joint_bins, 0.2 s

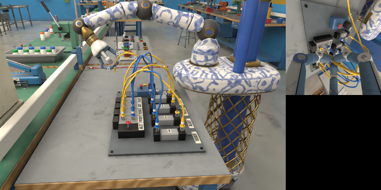R joints 12 68 40 48 -9 107 -138, 532 102 984, -64 29 -71, -65 29 70, 10, tips 0 -14 132, 12 4 132, -11 8 132. Torso joints 569. Base. Camera 448 1068 1309, -5 -89 -45, -100 5 -1

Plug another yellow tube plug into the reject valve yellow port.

113 139 129 124 132 125 138 0 128 128 128 128 128 128 128 128 128 128 128 128 128
